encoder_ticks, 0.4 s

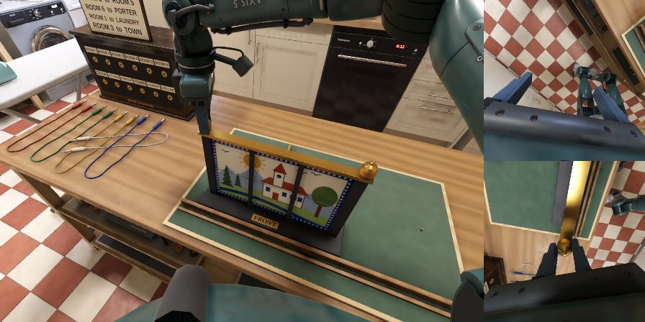R joints 115 6 -119 69 -57 77 154, 525 -17 1042, 0 0 -100, -98 19 0, 26. L joints 10 119 5 120 123 -89 28, 316 373 1135, 0 0 -100, 0 -100 0, 110. Torso joints 408. Base. Head -11 45. Camera 109 -16 1339, 69 -13 -71, -19 -98 0
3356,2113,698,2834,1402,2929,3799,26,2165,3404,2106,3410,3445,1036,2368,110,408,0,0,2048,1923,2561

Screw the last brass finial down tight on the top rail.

3341,2121,729,2834,1373,2946,3591,41,2164,3405,2106,3410,3445,1036,2368,110,408,0,0,2048,1924,2560
